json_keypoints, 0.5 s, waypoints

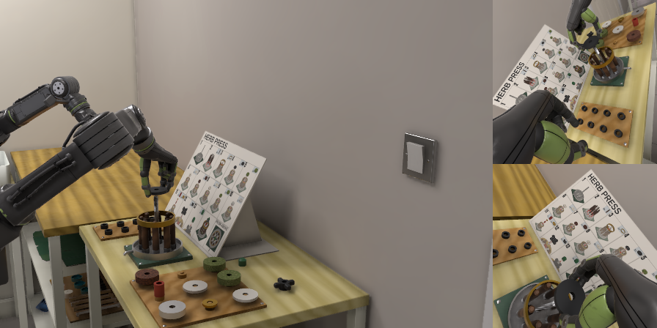R 490 -44 176, 0 0 -100, 90 43 0, 48, tips 14 15 124, 24 80 126, 6 77 126, -10 43 56, -22 42 51. L 425 247 214, 0 -1 -100, -64 77 0, 12, tips 15 -28 124, 15 -66 126, 7 -43 74, -10 -40 66, -21 -39 60. Base. Camera -75 -1425 614, 50 83 -24, 86 -52 0
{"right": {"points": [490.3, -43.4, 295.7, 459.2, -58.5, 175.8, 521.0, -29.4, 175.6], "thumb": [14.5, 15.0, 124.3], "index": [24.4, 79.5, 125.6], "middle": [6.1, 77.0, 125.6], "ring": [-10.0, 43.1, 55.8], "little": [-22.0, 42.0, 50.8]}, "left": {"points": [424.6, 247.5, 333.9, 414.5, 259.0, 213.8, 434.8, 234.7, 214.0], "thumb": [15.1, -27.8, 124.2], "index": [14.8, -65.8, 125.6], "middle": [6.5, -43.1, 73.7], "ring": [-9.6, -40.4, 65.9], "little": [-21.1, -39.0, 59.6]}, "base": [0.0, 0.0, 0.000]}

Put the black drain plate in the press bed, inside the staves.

{"right": {"points": [489.7, -43.5, 290.3, 465.4, -54.5, 170.3, 513.9, -31.9, 170.3], "thumb": [15.9, 27.6, 122.9], "index": [23.6, 72.7, 125.0], "middle": [6.0, 69.7, 123.4], "ring": [-10.3, 42.5, 56.0], "little": [-21.6, 42.1, 50.7]}, "left": {"points": [424.7, 246.0, 334.3, 414.8, 257.4, 214.2, 434.7, 233.6, 214.3], "thumb": [15.0, -28.0, 124.2], "index": [14.6, -65.5, 125.6], "middle": [6.4, -42.8, 73.3], "ring": [-9.6, -40.5, 65.7], "little": [-20.9, -38.9, 59.6]}}
